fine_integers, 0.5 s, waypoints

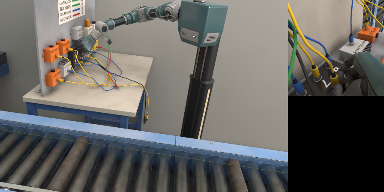R 492 -548 975, 44 -60 -67, 57 76 -31, 0, tips 16 40 102, 18 64 109, 6 45 63, -10 43 56, -22 42 51. Base. Camera 1139 988 1486, -56 -71 -43, -81 58 9
49209,-54812,97473,6075,23299,-6814,0,1566,4043,10243,1830,6368,10910,609,4485,6277,-990,4306,5557,-2183,4199,5076,0,0,0

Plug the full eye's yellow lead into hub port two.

49443,-54488,97273,6096,23234,-6850,278,1565,3679,10279,1847,6598,10945,607,4487,6269,-1005,4288,5563,-2120,4119,5149,3,-8,-6
